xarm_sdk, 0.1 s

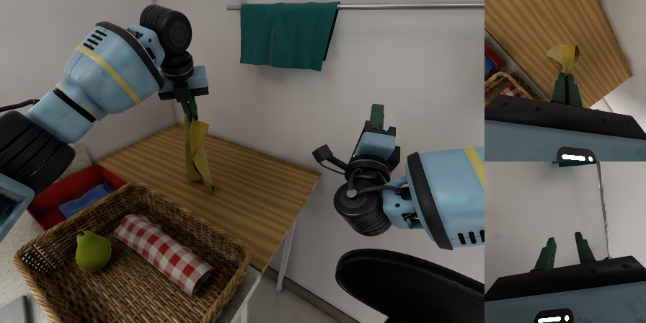R 628 -183 1209, 90 -23 37, -36 10 93, 36. L 672 236 1167, 32 1 -95, 29 -95 9, 3. Base. Head 10 35. Camera 168 15 1393, 81 14 -57, 17 -99 0
right.set_servo_cartesian([628.0, -182.5, 1208.9, 68.0, 0.4, 75.7])
right.set_gripper_position(279)
left.set_servo_cartesian([672.1, 236.3, 1166.9, 174.7, -18.0, 18.5])
left.set_gripper_position(26)
base.move(0.0, 0.0, 0.0)
head.move(9.9, 35.0)

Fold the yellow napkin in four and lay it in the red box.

right.set_servo_cartesian([628.0, -182.3, 1208.2, 68.0, 0.4, 75.7])
left.set_servo_cartesian([674.5, 246.6, 1169.8, 173.2, -18.4, 21.6])
left.set_gripper_position(2)
head.move(9.8, 34.8)
